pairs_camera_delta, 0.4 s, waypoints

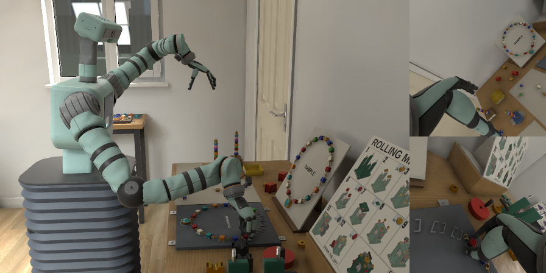R 123 289 1078, 2 97 25, 41 22 -88, 13, tips 13 22 105, 13 57 105, 6 37 62. L -13 -203 1520, 1 97 24, -100 3 -7, 81, tips 13 10 103, 18 -89 104, 3 -90 105. Base. Camera 567, -1 -97 -24

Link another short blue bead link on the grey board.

R: position x=-2 y=-14 z=-2 grip=+1 thumb thumb_x=-1 thumb_y=+0 thumb_z=+0 index index_x=+0 index_y=+0 index_z=+1 middle middle_x=+0 middle_y=+0 middle_z=+0 | L: position x=+0 y=+0 z=+0 rotation rx=+0.0 ry=+0.0 rz=-0.1 | base forward=+0 left=+0 turn_left=+0.0
